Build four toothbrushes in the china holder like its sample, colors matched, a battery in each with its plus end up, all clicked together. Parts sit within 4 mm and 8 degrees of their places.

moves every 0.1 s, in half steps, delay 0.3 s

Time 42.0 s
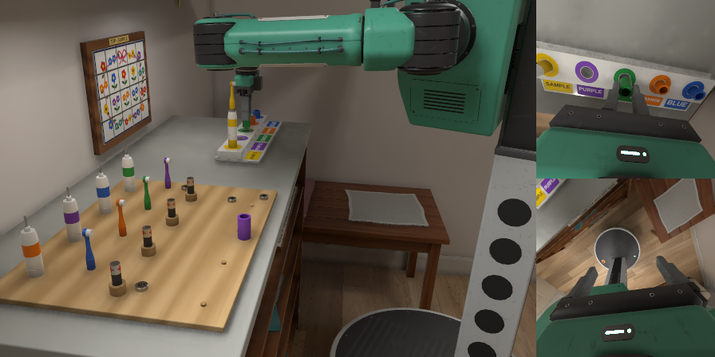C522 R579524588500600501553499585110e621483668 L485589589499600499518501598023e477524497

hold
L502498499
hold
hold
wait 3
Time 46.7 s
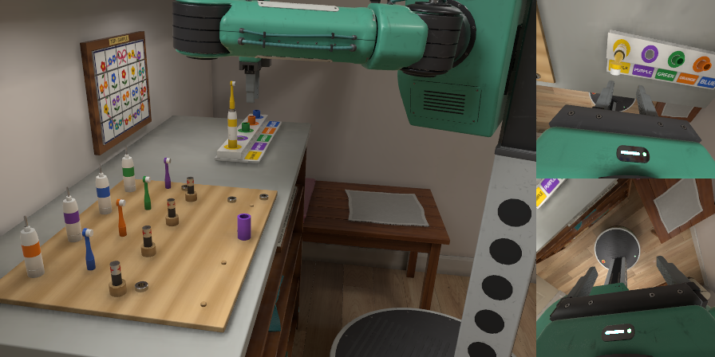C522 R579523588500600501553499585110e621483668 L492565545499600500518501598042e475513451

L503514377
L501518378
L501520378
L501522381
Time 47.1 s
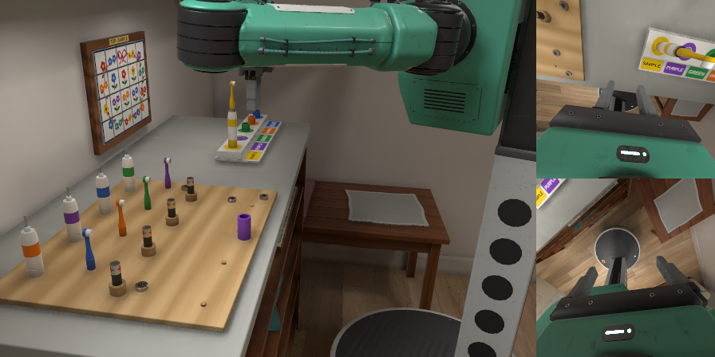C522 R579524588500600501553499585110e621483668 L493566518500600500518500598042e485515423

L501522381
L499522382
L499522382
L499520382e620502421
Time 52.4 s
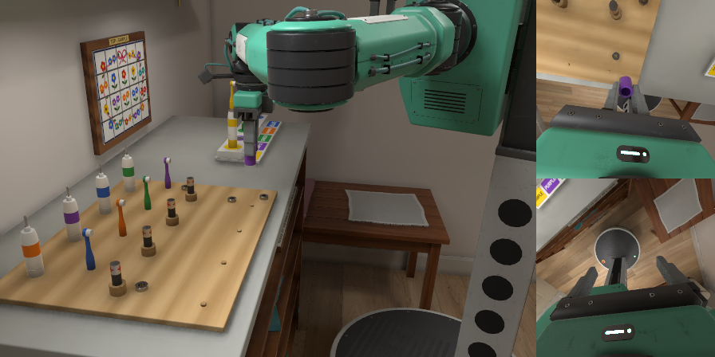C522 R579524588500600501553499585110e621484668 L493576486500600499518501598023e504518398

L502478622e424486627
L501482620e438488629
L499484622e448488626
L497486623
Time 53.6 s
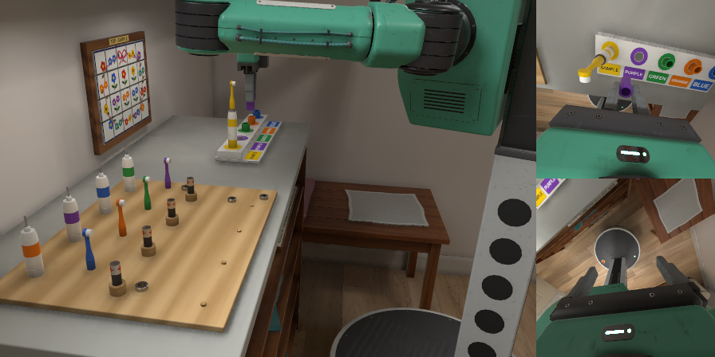C522 R579524588500600501553499585110e621484668 L488570564500600498518502598023e473514475

L486560498
L495544496
L499528496
L500512497
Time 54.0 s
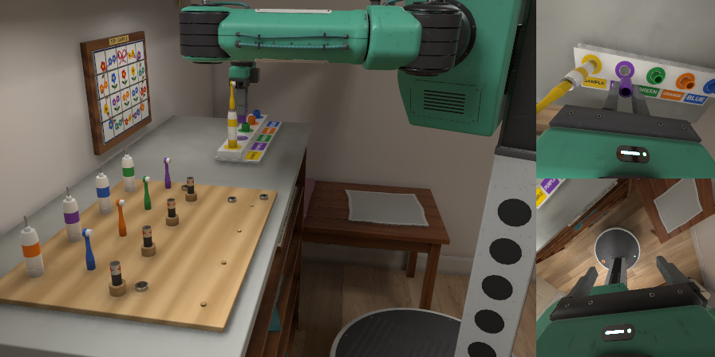C522 R579524588500600501553499585110e621484668 L483583569499600499518502598023e473521477

hold
hold
hold
hold
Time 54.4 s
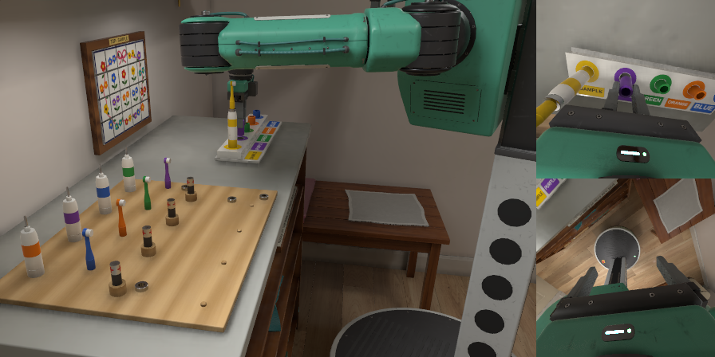C522 R579524588500600501553499585110e621484668 L482589569499600499518501598023e474523477

L500498497
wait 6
L500500497
L500502497
L500506497
L500508497
L502508499
L502508499
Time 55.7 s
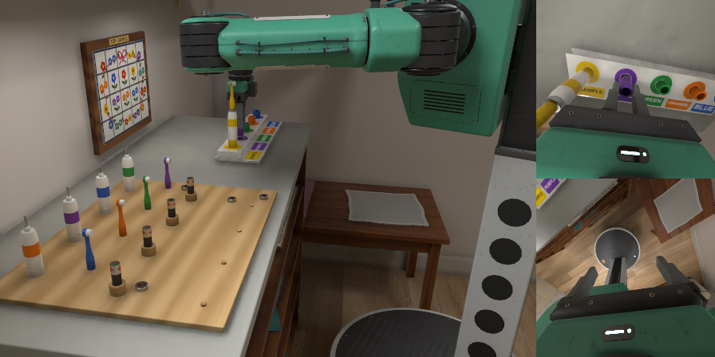C522 R579524588500600501553499585110e621484668 L482589568499600499518501598023e474523477

L502508499
L500508497
L502508499
L502508499
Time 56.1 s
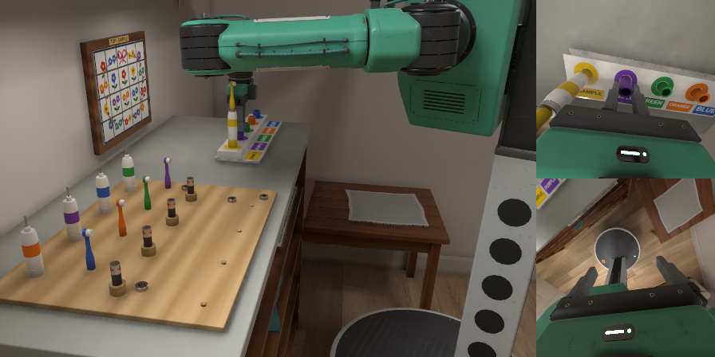C522 R579524588500600501553499585110e621484668 L482592568499600499518501598023e474525477

L503508498
L503508498e501502504
L502510499e501502504
L502508499e501504504
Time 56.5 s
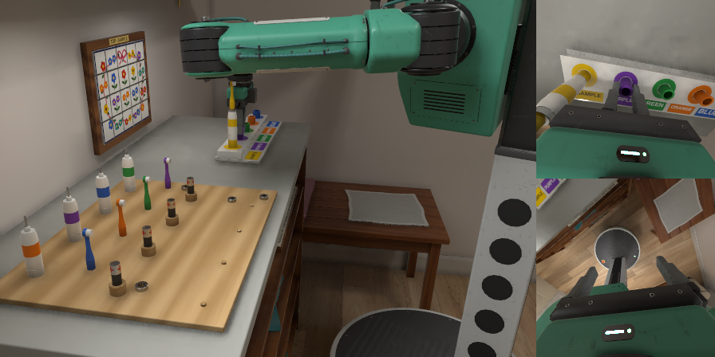C522 R579524588500600501553499585110e621484668 L482594568499600499518501598023e474526477

L502506499e501506504
Le501504504
hold
hold
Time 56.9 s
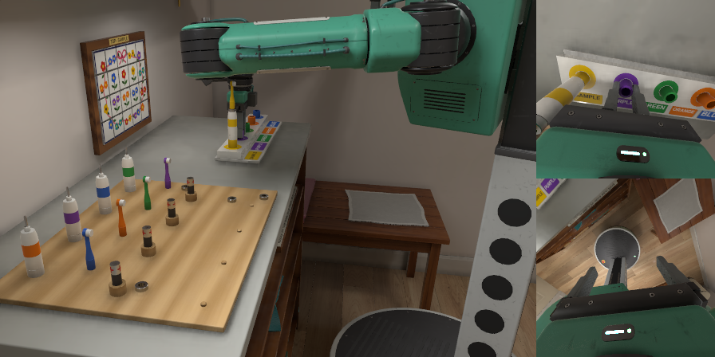C522 R579524588500600501553499585110e621484668 L482596568499600499518501598023e474526477

hold
L502498499500500500519
hold
hold
hold
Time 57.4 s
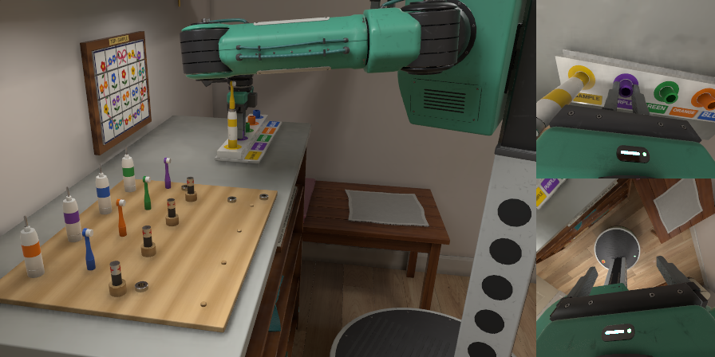C522 R579524588500600501553499585110e621484668 L482596568499600499518501598031e474526477

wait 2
L499486498
L496472501
L486456505
L474442509
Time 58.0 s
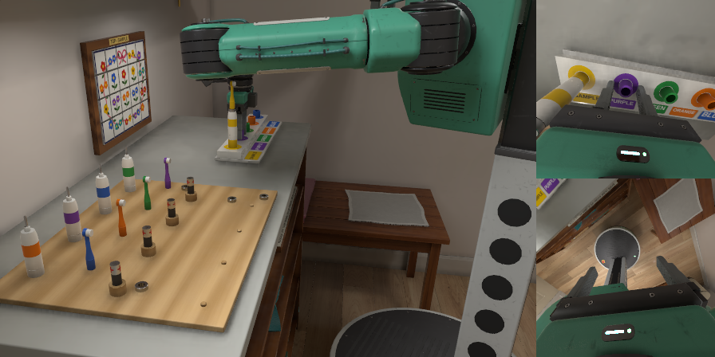C522 R579524588500600501553499585110e621484668 L482595568499600499518502598042e474526477

L457430506e499462508
L446426497
L446436477
L453450455500500500489
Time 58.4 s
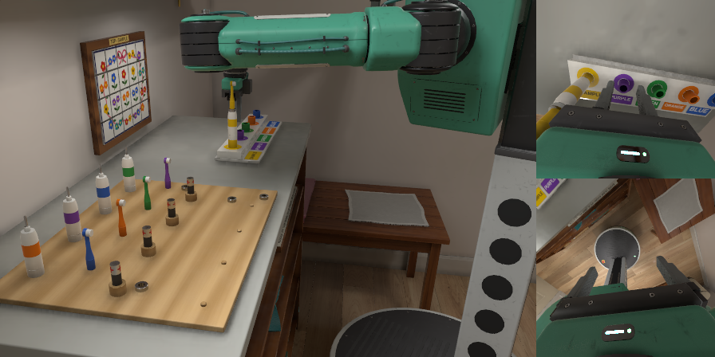C522 R579524588500600501553499585110e621484668 L476584570499600499518501598042e473520478

L463468428
L473480404
L482492387e509494397
Re500500500 L488500381e516498389
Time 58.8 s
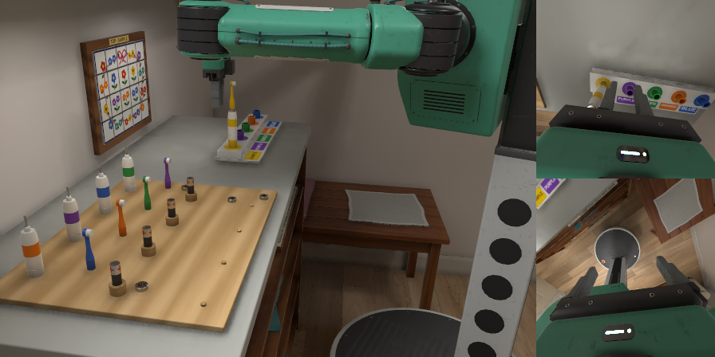C522 R579524588500600501553499585110e621484668 L465573561499600499518501598031e473515469

L494506379e524504386
L499510380e531506386
L501512378e537510394
L501512378500500500500e546510393
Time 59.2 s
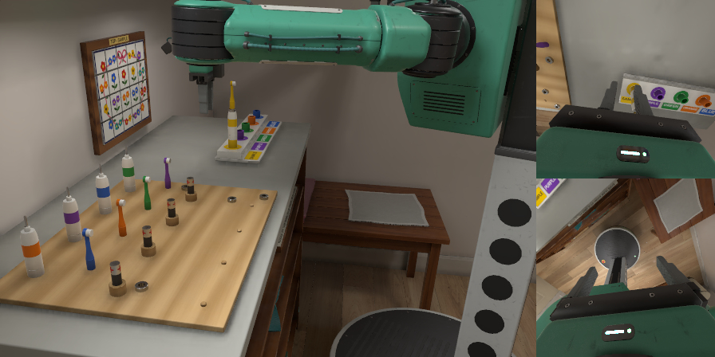C522 R579524588500600501553499585110e622484668 L462572535499600499518501598031e477515444

L502516380e552510398
L502514380e559506403
L503512382
L503514384
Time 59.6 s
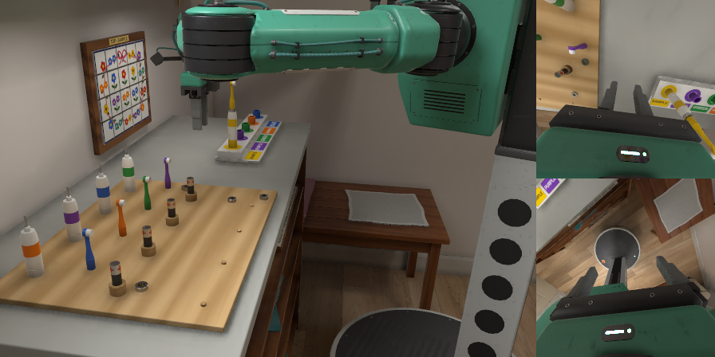C522 R579524588500600501553499585110e622484668 L462576509499600500518501598031e487517419

L502516397
L502516414
L503522439
L501528460
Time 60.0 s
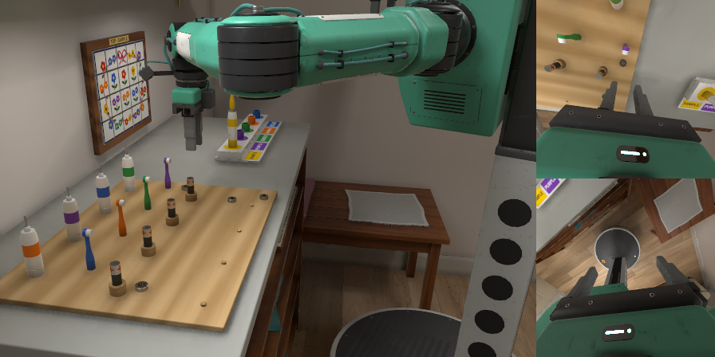C522 R579524588500600501553499585110e622484668 L462579484499600500518500598031e502518400

L500528480
L501522494
L503510500
hold
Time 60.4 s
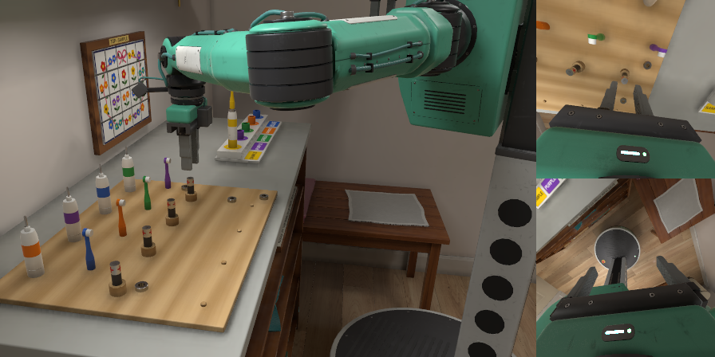C522 R579524588500600501553499585110e621484668 L462585474500600499518501598031e508519394

hold
hold
hold
hold
L502498503
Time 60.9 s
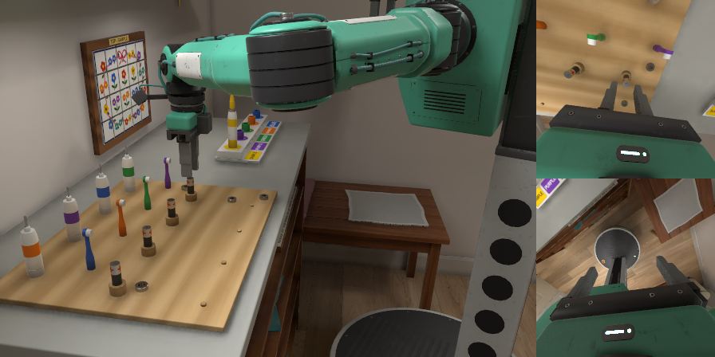C522 R579524588500600501553499585110e621484668 L462587473500600499518501598031e508519394

hold
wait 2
L503508500
L503520500
L503524500
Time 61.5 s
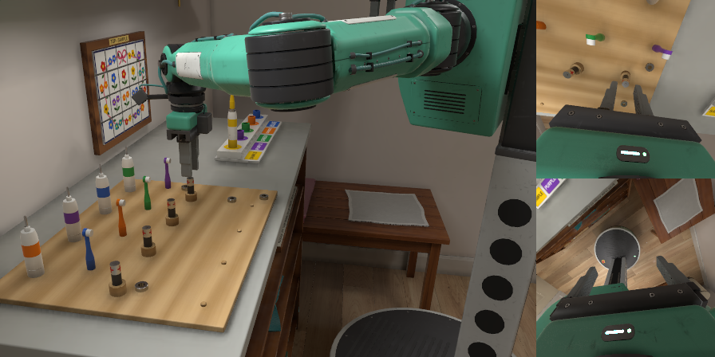C522 R579524588500600501553499585110e621484668 L462587474500600499518501598031e508519394

L503520500
L503510500
hold
hold
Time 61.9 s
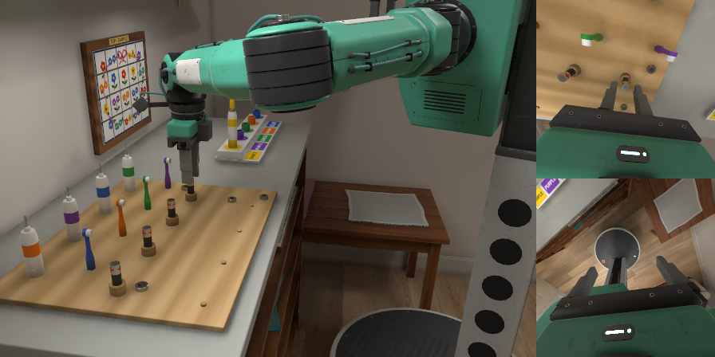C522 R579524588500600501553499585110e621484668 L462592474500600499518501598031e508520395

L503496500500500500469
hold
hold
hold
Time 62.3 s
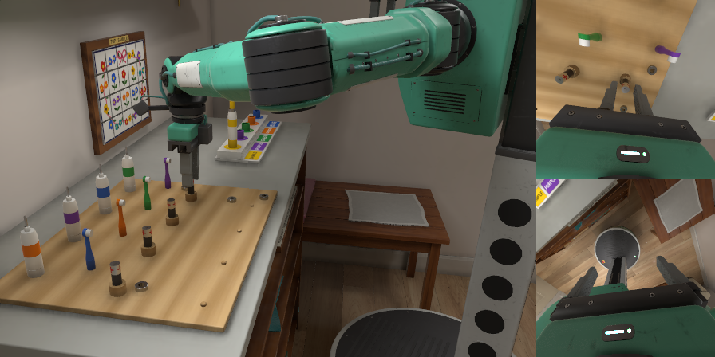C522 R579524588500600501553499585110e621484668 L462592474500600499518501598019e508520395

L503498500
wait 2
L503486500
L503474500
L502468503
L503468510
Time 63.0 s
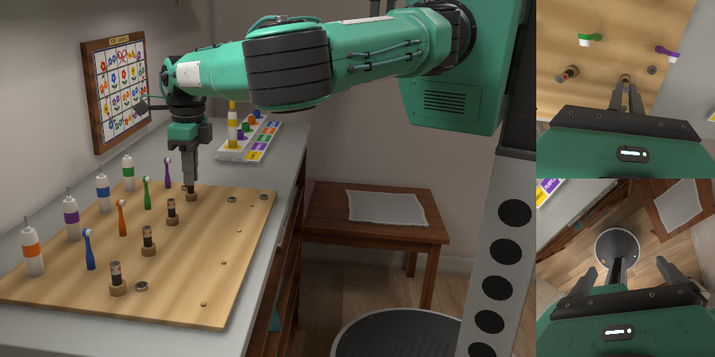C522 R579524588500600501553499585110e621484668 L462591474500600499518501598012e508520395

L501470532
L500470552
L499466577e446492551
L500462599e434488570
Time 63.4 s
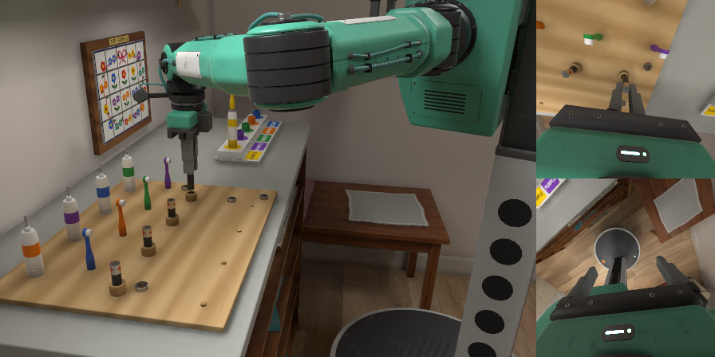C522 R579524587500600501553499585110e621484668 L462585477500600499518501598012e506519396

Re500500500 L502462612e430488585
L505464620e430490598
L507468623e435490601
L510474623e441490609
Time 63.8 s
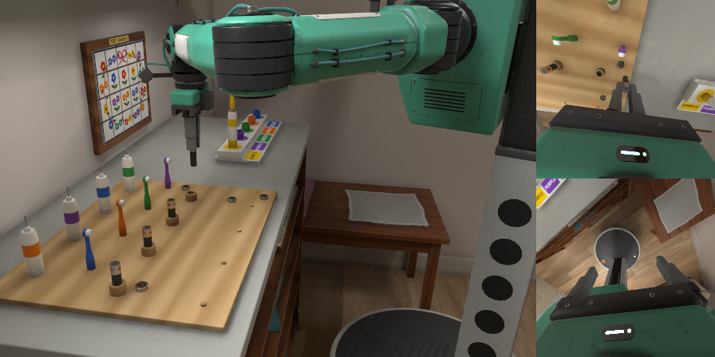C522 R579524588500600501553499585110e621483668 L461578497500600499518501598012e493517410

L513480624e447492615
L514484625503500500500e455496616
L517490626e464498617
L519496625e472496622
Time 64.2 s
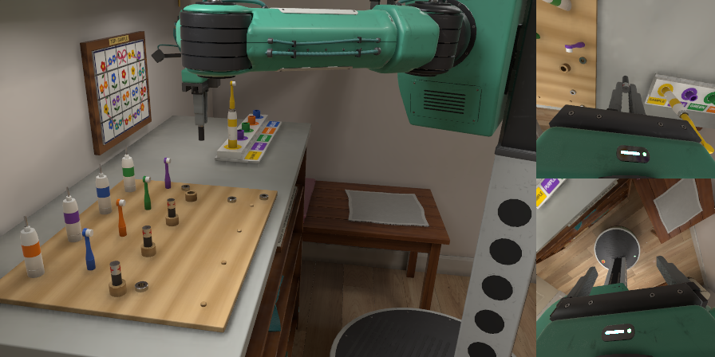C522 R579524588500600501553499585110e622483668 L463572524500600499518501598012e480515434

L523496624e480494623
L526496624503500500500
L527500623
L531502621
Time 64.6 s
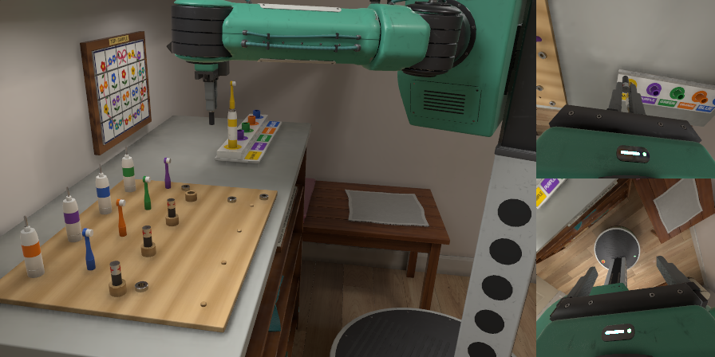C522 R579524588500600501553499585110e622484668 L466571552500600499518501598012e474514460

L535502620e512504622
L538500621e521500621
L541500618503500500500e528500618
L546502615e537506619
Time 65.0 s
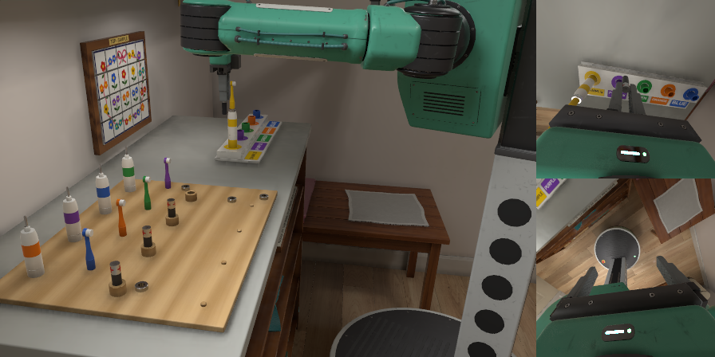C522 R579524588500600501553499585110e622483668 L473572580500600500518500598012e475515486

L548502614e545504618
L548504611
L546506598
L541510581
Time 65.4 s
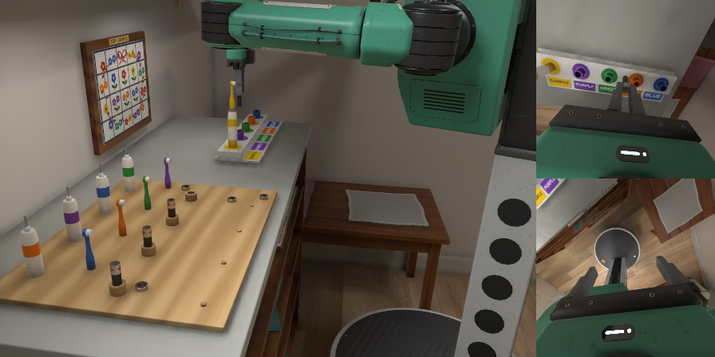C522 R579524588500600501553499585110e622483668 L483572606500600500518500598012e483515512

L531518559
L521524539
L510526517
L502522503
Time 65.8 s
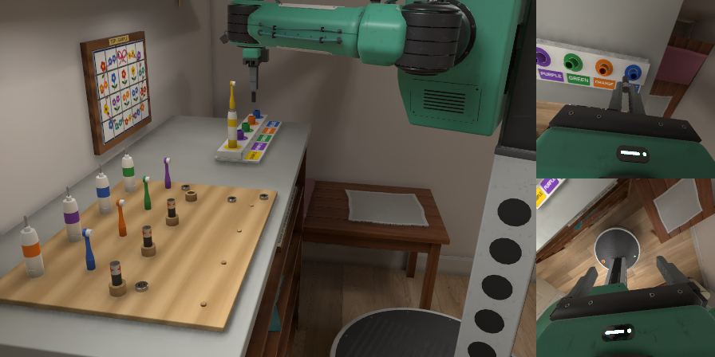C522 R579524588500600501553499585110e622483668 L492575625500600501518499598012e494517531

hold
L499502496
hold
hold
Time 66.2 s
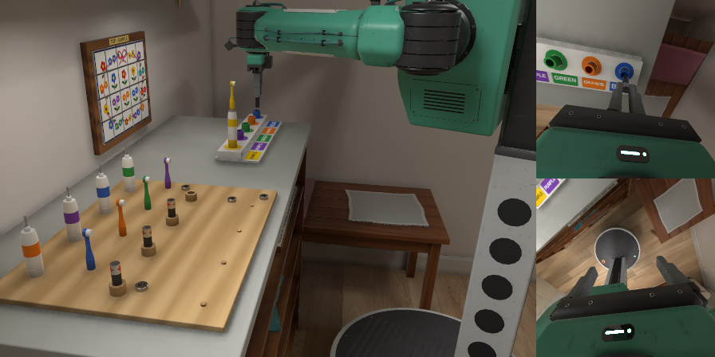C522 R579524588500600501553499585110e621483668 L493580628499600501518499598012e496520534

hold
hold
hold
L500496493
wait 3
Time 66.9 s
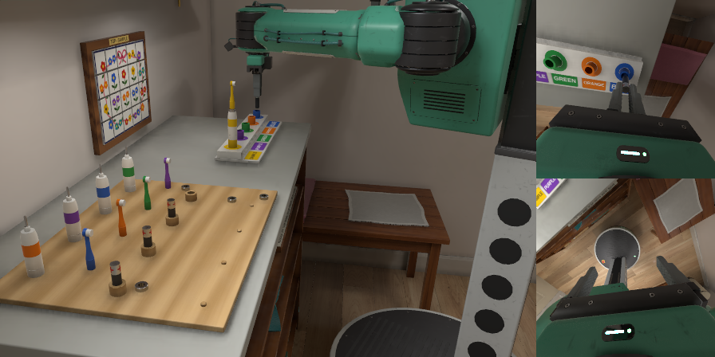C522 R579524588500600501553499585110e622483668 L493580628499600501518499598012e496520533

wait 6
L500500497
L499502496
L499506496
L499508498
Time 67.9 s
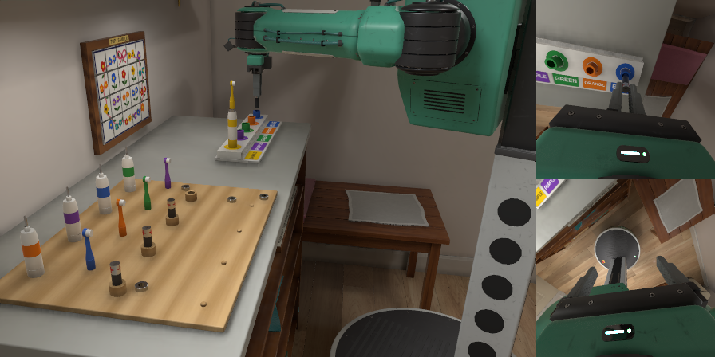C522 R579524588500600501553499585110e622483668 L492580627499600501518499598012e495520533

L500510497
L500508497e504498505
L500508497e505502506
L500508497e505508506
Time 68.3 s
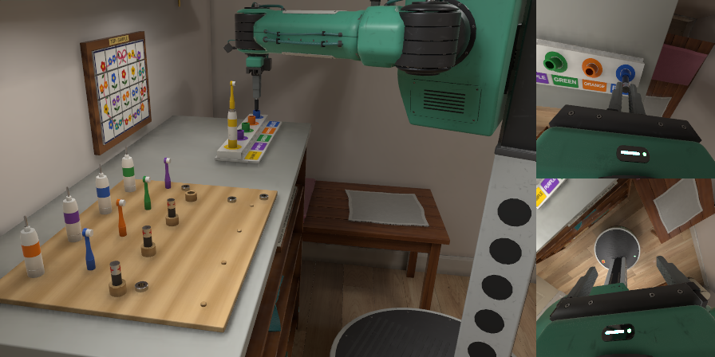C522 R579524588500600501553499585110e622483668 L492581627499600501518499598012e496521533

L502510496
L500508497
L500506497
L500510497
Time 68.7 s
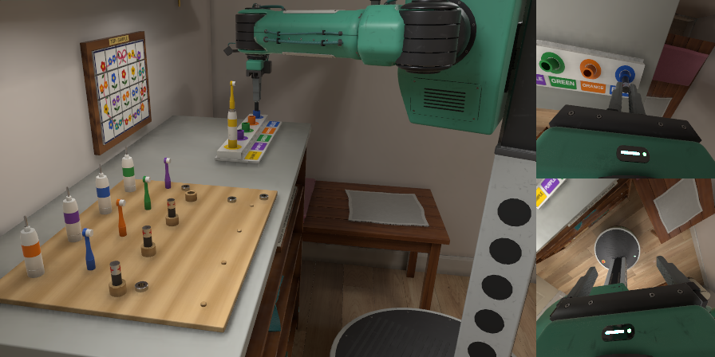C522 R579524588500600501553499585110e621483668 L492584627499600501518499598012e496522534

L500510497
L500508497
L502508496
L502510496
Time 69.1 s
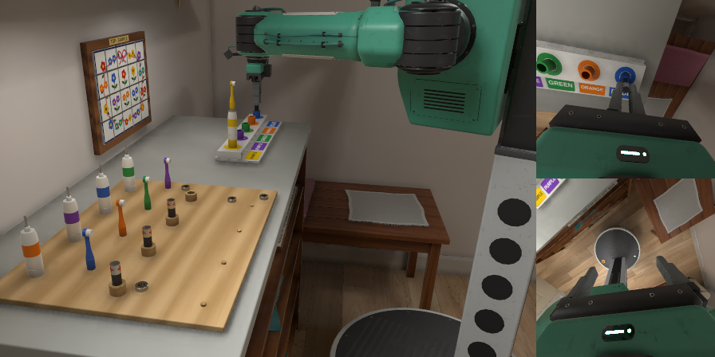C522 R579524588500600501553499585110e621483668 L492586627499600501518499598012e496523534

L499510496
L500508497
L500508497
L500508497
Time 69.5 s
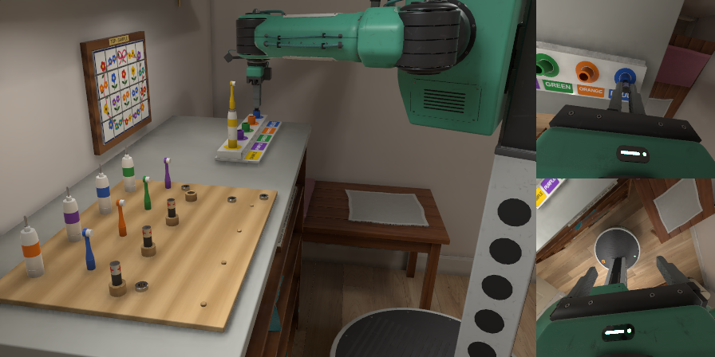C522 R579524588500600501553499585110e621483668 L492589627499600501518499598012e496525534

L500506497
hold
L502498496
hold
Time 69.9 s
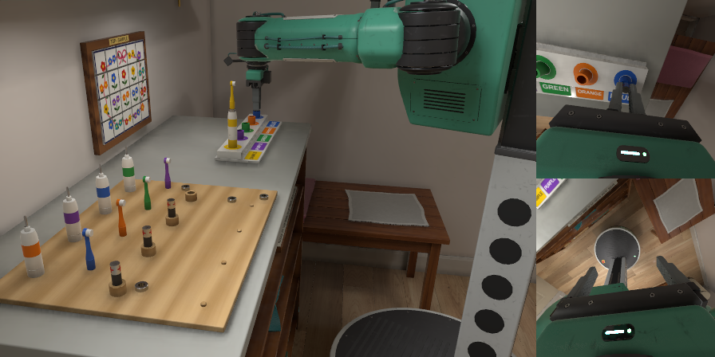C522 R579524588500600501553499585110e621483668 L492591627499600501518499598012e496526534

hold
L500498497500500500519
hold
hold
hold
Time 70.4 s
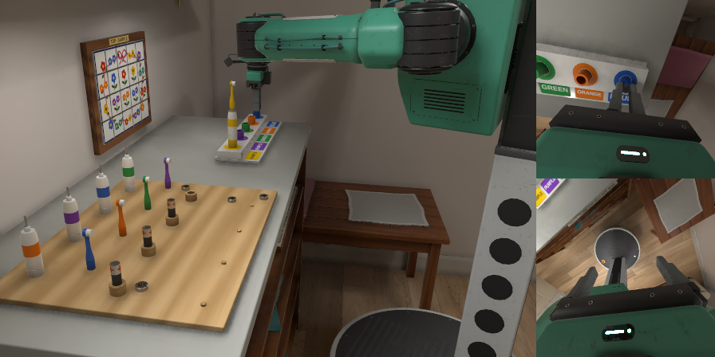C522 R579524588500600501553499585110e621483668 L492591627499600501518499598021e496526534

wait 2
L501486494
L497472490
L487458472
L478452449e466474456
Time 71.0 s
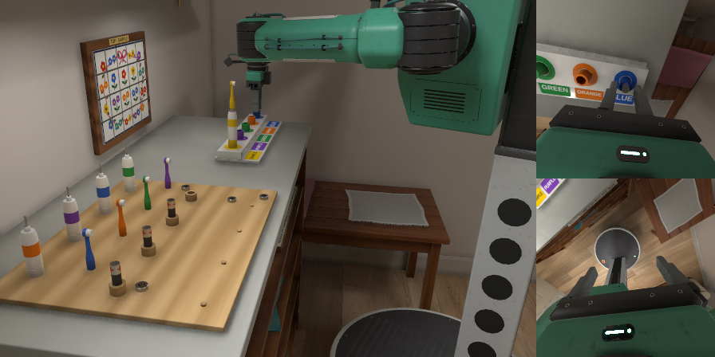C522 R579524588500600501553499585110e621483668 L492591627499600501518499598031e496526534

L467452423e451470429
L459454402e444472412
L455462390e446484398
L454468385e453486391
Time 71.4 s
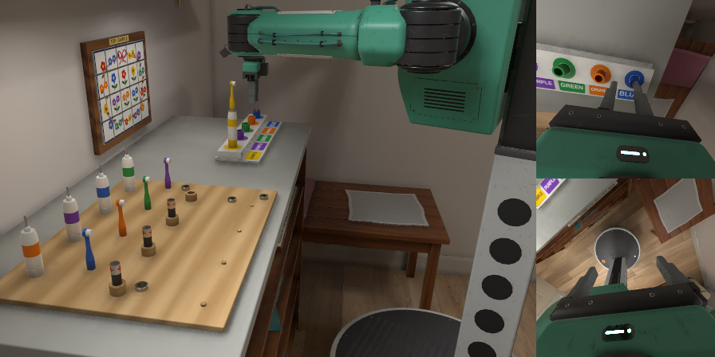C522 R579524588500600500553499585110e621483668 L487581617499600501518499598031e488520523

L456476381e460486390
L458482380e468492387
L459484379e476494392
L463486377e484492388
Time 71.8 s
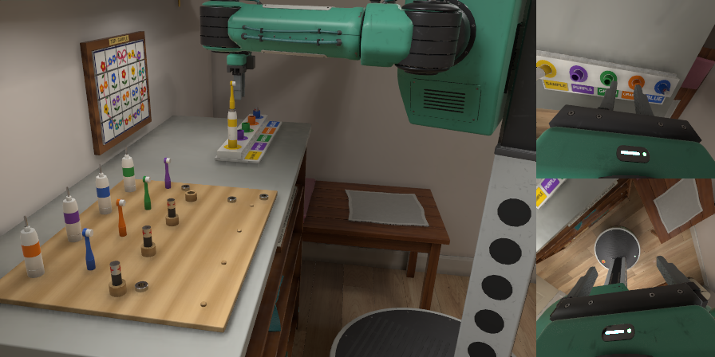C522 R579524588500600500553499585110e622483668 L477575593499600502518499598031e477516499

L466490374497500500500
L470490376
L474492376
L480498374e513500382
